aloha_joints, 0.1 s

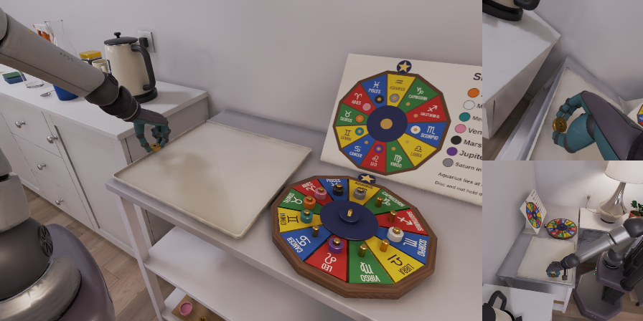R joints -73 20 -34 113 -26 21 57, 438 292 48, 0 0 -100, 99 15 0, 25, tips 15 25 124, 24 65 126, 6 66 125, -10 40 59, -21 39 54. Torso joints 470. Base. Camera 133 -420 462, 56 62 -55, 73 -69 -3
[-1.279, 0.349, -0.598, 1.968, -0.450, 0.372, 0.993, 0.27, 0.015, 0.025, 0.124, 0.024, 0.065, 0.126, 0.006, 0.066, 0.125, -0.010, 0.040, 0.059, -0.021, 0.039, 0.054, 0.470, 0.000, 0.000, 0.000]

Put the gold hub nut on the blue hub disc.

[-0.997, 0.183, -0.440, 2.015, -0.289, 0.353, 0.537, 0.12, 0.016, 0.033, 0.123, 0.023, 0.061, 0.125, 0.006, 0.063, 0.124, -0.010, 0.040, 0.058, -0.021, 0.040, 0.053, 0.470, 0.000, 0.000, 0.000]
